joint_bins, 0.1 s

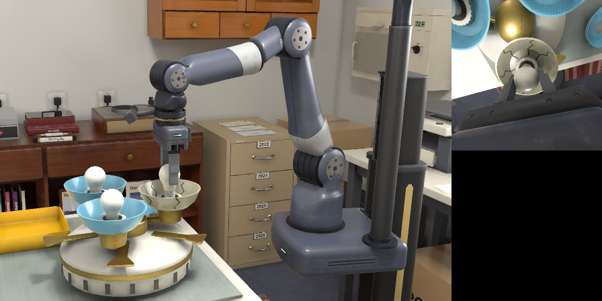R joints -24 27 71 0 82 -168, 486 190 225, 0 0 -100, 20 -98 0, 45. Torso joints 412. Base. Camera 609 1423 606, -19 -95 -25, -98 19 2

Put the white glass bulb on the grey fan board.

127 127 124 128 133 132 91 128 128 128 128
